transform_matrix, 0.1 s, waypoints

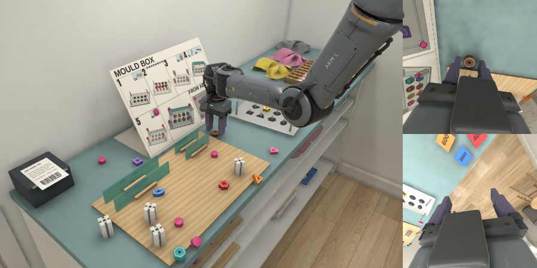R 619 -169 197, 0 0 -100, 0 -100 0, 94. L 486 421 25, 0 0 -100, -77 -63 1, 42. Base. Camera -431 673 655, 81 -18 -57, -21 -98 1
right matrix: 1.000 0.000 0.000 0.619 0.000 -1.000 0.000 -0.169 0.000 0.000 -1.000 0.197; gripper: 0.094
left matrix: 0.633 -0.775 -0.004 0.486 -0.775 -0.633 -0.004 0.421 0.000 0.006 -1.000 0.025; gripper: 0.042
base: 0.000 0.000 0.000

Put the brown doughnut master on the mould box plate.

left matrix: 0.635 -0.772 -0.003 0.486 -0.772 -0.635 -0.002 0.422 -0.001 0.004 -1.000 0.019
base: 0.000 0.000 -0.001
